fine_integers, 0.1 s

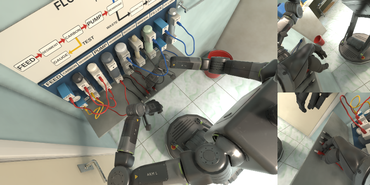R 472 79 21, 0 0 -100, 3 100 0, 8, tips 14 35 124, 24 57 126, 6 58 125, -10 40 62, -21 40 56. L 320 192 64, 0 0 -100, 23 97 0, 21, tips 15 -29 125, 24 -65 126, 6 -65 125, -10 -40 67, -22 -39 60. Base. Camera 151 337 972, 35 -16 -92, -64 -76 -11
47191,7885,2073,512,31371,-28,772,1425,3465,12426,2402,5664,12594,647,5810,12525,-973,4022,6182,-2066,3952,5596,32032,19236,6351,-3588,-31195,-65,2064,1510,-2926,12469,2354,-6461,12568,599,-6517,12506,-965,-3983,6652,-2160,-3868,6000,0,0,0

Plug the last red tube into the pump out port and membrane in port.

44656,5071,2558,160,31390,-49,0,1587,4670,12029,2265,4994,12376,611,5313,12307,-973,4022,5888,-2038,3953,5482,32028,19229,6356,-3587,-31198,-82,2083,1499,-2929,12472,2356,-6456,12569,601,-6512,12509,-1018,-3992,6719,-2142,-3869,6004,1,17,1
